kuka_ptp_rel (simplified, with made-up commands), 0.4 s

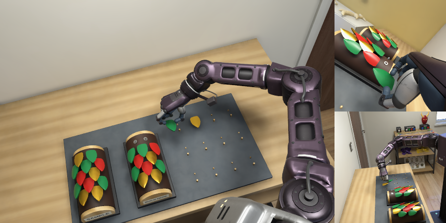R joints 83 59 -100 84 143 -50 -64, 506 -190 104, -8 32 -95, 42 87 26, 16, tips 14 19 91, 15 58 92, 5 37 54, -9 35 49, -18 34 44. Torso joints 682. Base. Camera 70 112 961, 46 -32 -83, -66 -75 -8

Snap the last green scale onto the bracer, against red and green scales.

PTP_REL {A1 -1.49, A2 -6.78, A3 1.69, A4 1.62, A5 -2.33, A6 6.94, A7 5.50}
GRIP(1.0)
